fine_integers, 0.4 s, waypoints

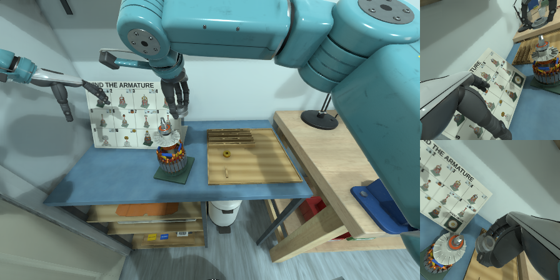R 549 -4 1097, 0 1 -100, 94 -35 -1, 42, tips 15 18 124, 21 75 125, 4 75 125. L 666 290 1067, -5 -14 -99, -68 73 -7, 96, tips 15 12 123, 21 -106 124, 4 -106 125. Base. Head -12 42. Camera 177 -17 1302, 73 -15 -67, -21 -98 0
54934,-419,109694,-25659,-17901,-74,4212,1503,1792,12412,2075,7532,12546,393,7475,12503,66622,28973,106699,11086,-28263,1717,9600,1516,1200,12309,2119,-10566,12424,411,-10620,12530,0,0,0,-2095,7337

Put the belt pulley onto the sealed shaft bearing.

55527,4910,110683,-25738,-17981,-23,2760,1705,3774,12001,2067,6329,12321,428,6831,12329,66624,28961,106748,11083,-28259,1721,9600,1516,1200,12309,2119,-10566,12424,411,-10620,12530,-7,-12,0,-2093,7337
